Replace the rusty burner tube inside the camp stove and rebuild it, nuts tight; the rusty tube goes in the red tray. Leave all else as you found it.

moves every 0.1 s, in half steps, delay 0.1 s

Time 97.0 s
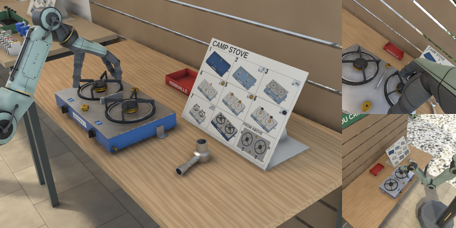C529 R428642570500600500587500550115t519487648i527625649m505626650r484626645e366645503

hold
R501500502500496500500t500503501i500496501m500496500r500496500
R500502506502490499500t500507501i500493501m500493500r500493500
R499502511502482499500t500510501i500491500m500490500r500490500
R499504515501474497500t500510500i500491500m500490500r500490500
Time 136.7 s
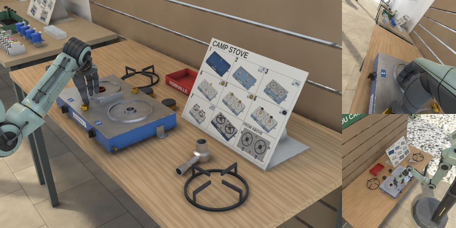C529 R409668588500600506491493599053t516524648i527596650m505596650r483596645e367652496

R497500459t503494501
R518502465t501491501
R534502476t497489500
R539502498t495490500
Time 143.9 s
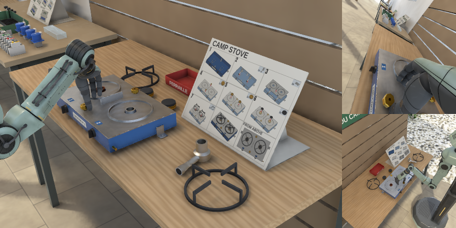C529 R416667585499600507491493599060t515517649i527596650m505596650r483596645e370651498

R466500524t505504500
R461500498t503499500
R467500475t500495500
R484500463t499494500
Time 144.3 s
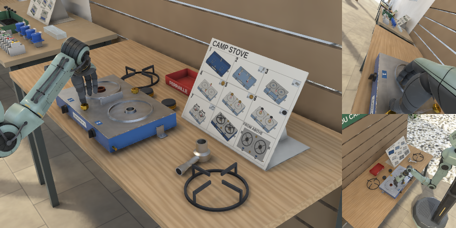C529 R409667588500600507491493599055t521522649i527596650m505596650r483596645e367652495

R502500461t499494500
R523502469t498495500
R539500483t496496500
R539500504
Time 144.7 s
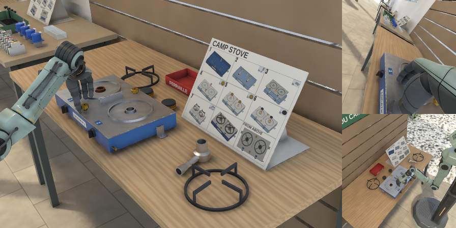C529 R410668580499600507491493599063t522514649i527596650m505596650r483596645e365652492

R532500525t495503500
R516500537t498506500
R501500540t501508500
R480500536t505509500
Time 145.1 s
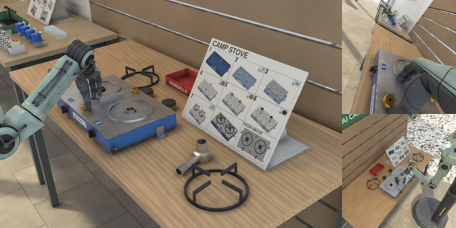C529 R416668585499600507491493599065t514512648i527596650m505596650r483596645e370651498

R466500524t506506500
R460500501t507503500
R463500477t506500501
R481500462t504498501
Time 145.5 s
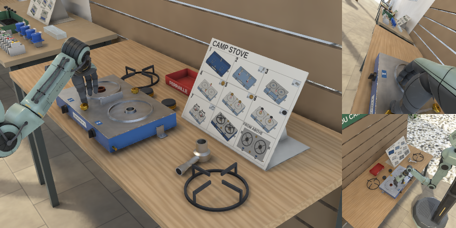C529 R409667588500600507491493599056t519521648i527596650m505596650r483596645e367652495

R503500459t501497501
R523502469t499497500
R535502486t497497500
R538500506t495499499
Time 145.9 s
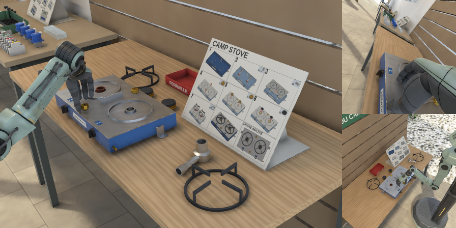C529 R410668580499600507491493599061t524516649i527596650m505596650r483596645e365652492

R532500525t494502499
R519500538t495507499
R501500542t499509500
R478500537t503509500
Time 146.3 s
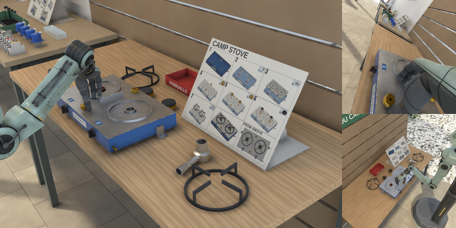C529 R416668585499600507491493599065t514512648i527596650m505596650r483596645e370651498

R465498526t505506501
R458500501t507503501
R462500475t504502501i500498500m500498500r500498500
R477500455t501503500i500494500m500494500r500495500
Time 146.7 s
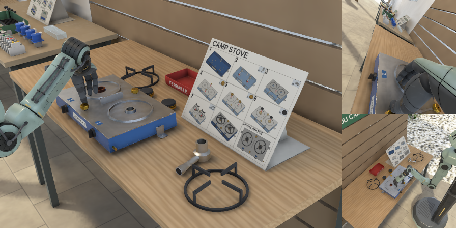C529 R409668588500600506491494599055t519521649i527596650m505595650r483596645e367652495

R496500449t500506500i500491500m500491500r500491500
R524502458t500508500i500489500m500490500r500490500
R542502474t500505500i500494500m500495500r500490500
R532500487498508501500t498503500i500494500m500495500r500496500
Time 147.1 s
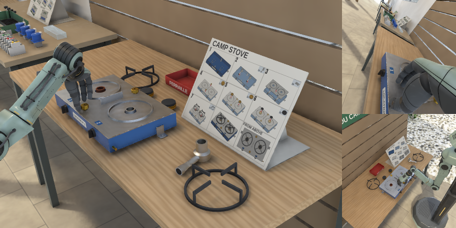C529 R410668578499600507491493599039t523527649i527585650m505585650r483585645e364652491

R513500496496516499500t496502499i500498499m500499499r500495500
R503500497494524500500t497510498i500496499m500498499
R499498496494532500500t500516496i500493498m500498499
R498498494496534499500t501518496i500492498m500496499
